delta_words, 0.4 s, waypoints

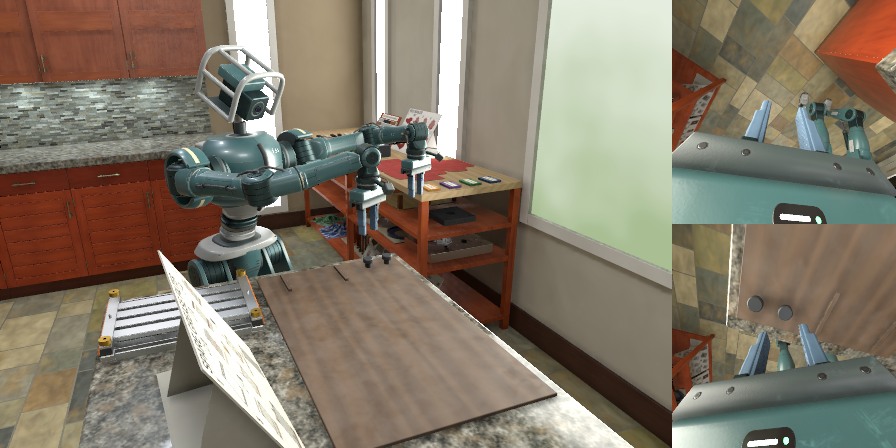R 75 483 1338, -1 100 0, -65 -1 -76, 42. L 259 476 1670, 0 100 0, -71 0 -70, 36. Base. Camera 1524, -1 33 94, 100 3 0

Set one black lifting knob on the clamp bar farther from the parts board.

R left 3 down 60 near 5 cw 1 tipright 1 open 2 L right 0 B500500500
